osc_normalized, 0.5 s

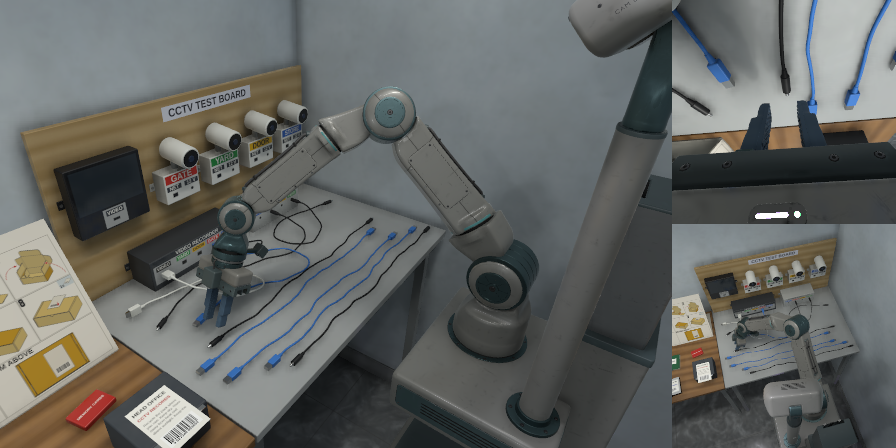R 524 343 66, 1 38 -93, -100 0 -1, 28. Base. Camera -84 785 717, 49 -71 -51, -81 -59 3

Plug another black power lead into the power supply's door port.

[-0.013, 0.012, -0.040, 0.025, 0.001, 0.033, 0.50, 0.000, 0.000, 0.000]
